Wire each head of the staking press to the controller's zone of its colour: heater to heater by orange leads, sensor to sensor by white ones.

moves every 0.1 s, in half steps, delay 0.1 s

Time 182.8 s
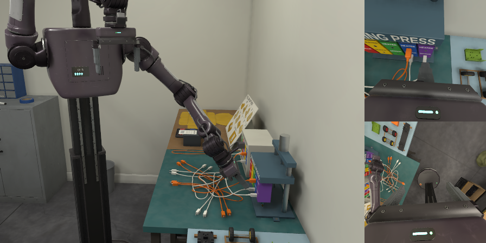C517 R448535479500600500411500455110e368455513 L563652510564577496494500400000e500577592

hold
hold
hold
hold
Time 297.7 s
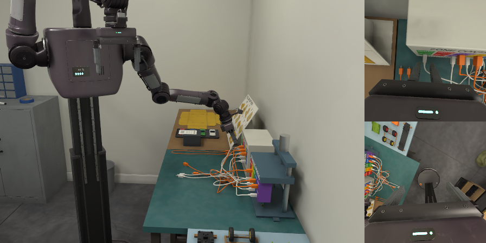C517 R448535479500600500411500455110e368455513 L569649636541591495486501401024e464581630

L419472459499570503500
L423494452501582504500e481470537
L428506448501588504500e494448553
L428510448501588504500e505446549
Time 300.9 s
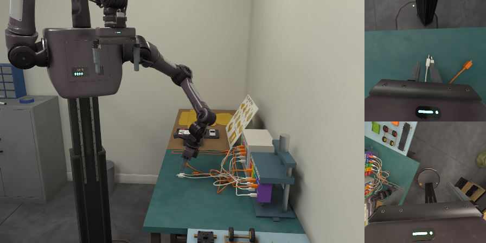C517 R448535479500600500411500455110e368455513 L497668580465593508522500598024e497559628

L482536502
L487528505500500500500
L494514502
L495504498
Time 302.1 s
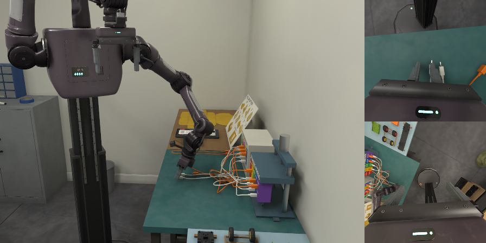C517 R448535479500600500411500455110e368455513 L492676575464593511526499597024e495567622

L497492497
L502482506498496501500
L512472517498492501500
L526472529500486500500
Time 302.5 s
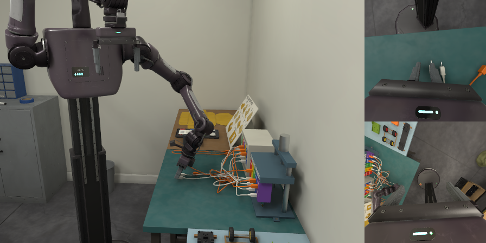C517 R448535479500600500411500455110e368455513 L492674575463593509524500597024e496566623

L533476539501480502500
L539478541501478502500
L538480539501478502500e498478518
L526484529501484502500
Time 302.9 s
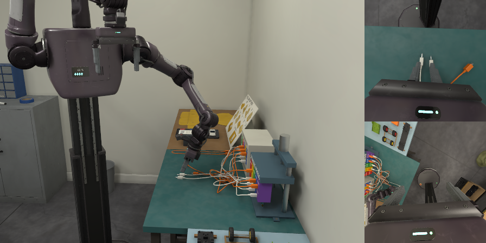C517 R448535479500600500411500455110e368455513 L500669582461592505511500599024e497558628

L512490517500492500500
hold
L499498503500498500500
hold
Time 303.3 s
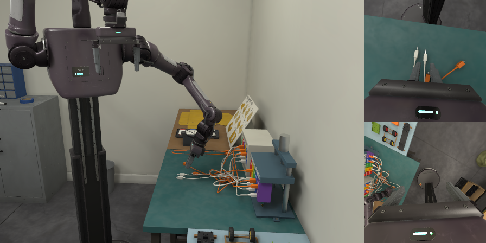C517 R448535479500600500411500455110e368455513 L504667586461592502503500600024e497556631

hold
hold
L494502500
L492508501500498500500
L485522501499496503500
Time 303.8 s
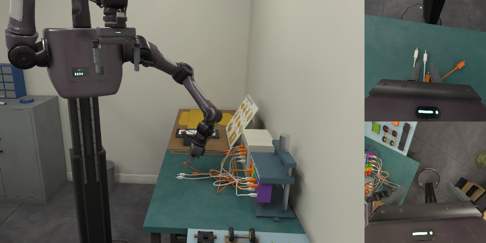C517 R448535479500600500411500455110e368455513 L504667586460592501502500600024e496557630

L478534499499496503500
L477540500
L477538502
L484526502
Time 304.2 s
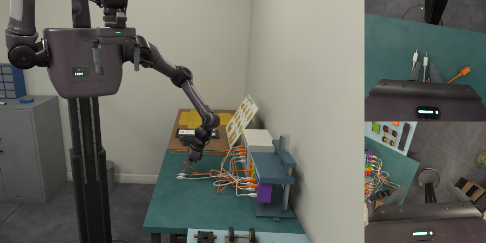C517 R448535479500600500411500455110e368455513 L500674586459591500500500600024e495561629

L490512502
L496504499
hold
hold
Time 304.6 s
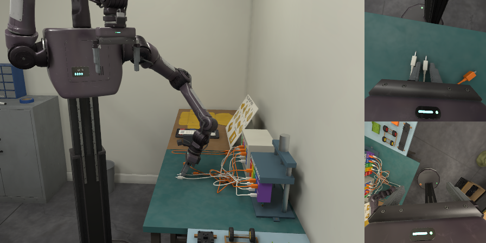C517 R448535479500600500411500455110e368455513 L498678587459591500500500600024e493564628

hold
hold
L498498501500500500476
hold
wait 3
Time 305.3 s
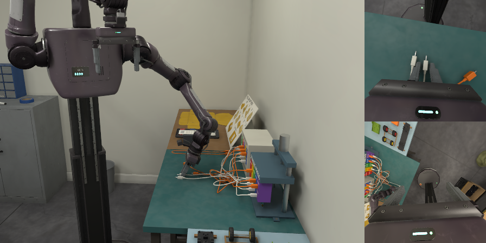C517 R448535479500600500411500455110e368455513 L498678586459591500500500600012e493564628

hold
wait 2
L496492501
L496484501
L498462501
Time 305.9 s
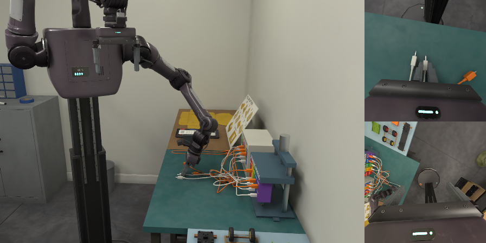C517 R448535479500600500411500455110e368455513 L498677587459591500500500600011e494563629

L498428501
L498408501500498500500e503444533
L499406503500496500500e495450534
L507420508500484500500
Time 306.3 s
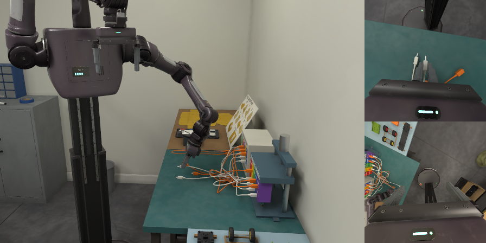C517 R448535479500600500411500455110e368455513 L499662586460591500499500600011e494551636

L521438516500466500500
L539456524501446502500
L552474532501430502500
L560484536500420500500
